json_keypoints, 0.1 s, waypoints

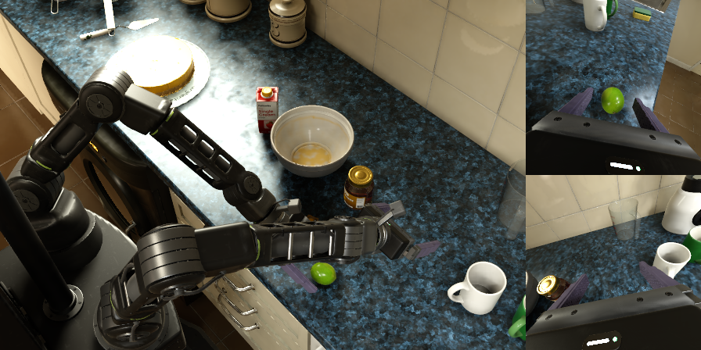R 615 -421 147, 78 -3 -62, -4 -100 0, 110. L 448 -324 32, 23 -71 -67, -95 -32 0, 87. Camera -67 -825 1281, 37 50 -78, 76 -64 -5
{"right": {"points": [520.6, -417.2, 221.3, 617.5, -356.2, 147.2, 612.0, -486.0, 146.9]}, "left": {"points": [420.4, -239.2, 112.8, 397.3, -340.8, 32.7, 499.3, -306.9, 32.3]}}

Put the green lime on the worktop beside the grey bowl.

{"right": {"points": [520.1, -417.3, 221.8, 616.7, -355.8, 147.6, 612.1, -485.7, 147.7]}, "left": {"points": [422.0, -244.8, 103.5, 416.9, -341.2, 23.9, 483.8, -319.0, 23.9]}}
